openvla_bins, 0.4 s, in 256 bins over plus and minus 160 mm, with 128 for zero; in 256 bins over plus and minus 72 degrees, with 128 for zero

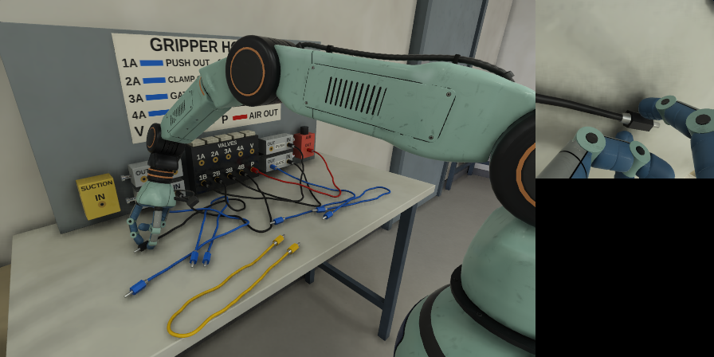R -293 154 696, -18 98 4, -48 -5 -88, 33, tips 0 28 102, 20 12 146, -20 11 147. Base. Camera 413, -1 -93 -37

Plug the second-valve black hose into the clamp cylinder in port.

128 128 128 128 128 128 10 128 128 128 114 120 122 143 120 122 128 128 128
